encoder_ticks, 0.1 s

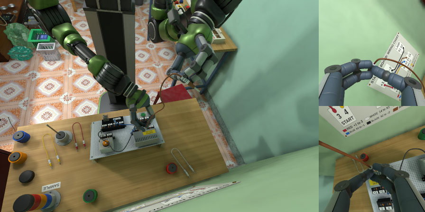R joints -42 0 91 39 -29 95, 502 159 237, 63 26 -73, 6 -95 -29, 0, tips 0 -5 143, 12 10 147, -12 2 144. L joints 20 1 140 48 -106 9, 547 221 578, 95 -30 -10, -25 -50 -83, 0, tips 0 8 129, 12 -8 131, -12 -5 130. Torso joints 828. Base. Camera 733 119 801, -49 16 -86, 9 99 13
1573,2048,3078,2495,1714,3133,0,0,-5,143,12,10,147,-12,2,144,2281,2063,3646,2592,846,2145,0,0,8,129,12,-8,131,-12,-5,130,828,0,0,2048

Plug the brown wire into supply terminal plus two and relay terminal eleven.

1571,2047,3076,2495,1725,3135,0,0,-1,142,12,5,145,-12,-1,143,2281,2063,3646,2592,846,2145,0,0,5,128,12,-3,128,-12,-5,130,828,0,0,2048
